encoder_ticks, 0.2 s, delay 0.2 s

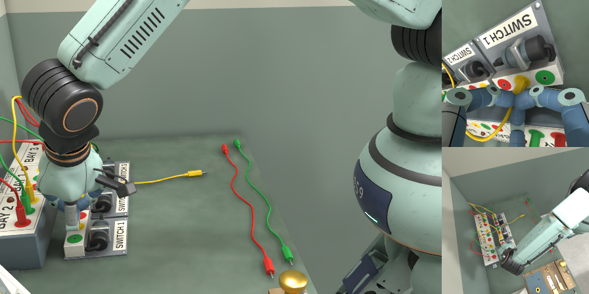R joints -15 48 79 -36 52 5, 580 48 56, 9 -42 -90, 84 51 -15, 1, tips 0 -8 133, 6 3 130, -7 7 134. Torso joints 273. Base. Camera 455 749 483, -14 -90 -42, -99 15 0
1881,2594,2944,1643,2644,2108,1,0,-8,133,6,3,130,-7,7,134,273,0,0,2048

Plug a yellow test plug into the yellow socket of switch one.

1881,2606,2941,1642,2638,2111,0,0,2,126,-2,-2,124,7,-4,122,272,0,0,2048
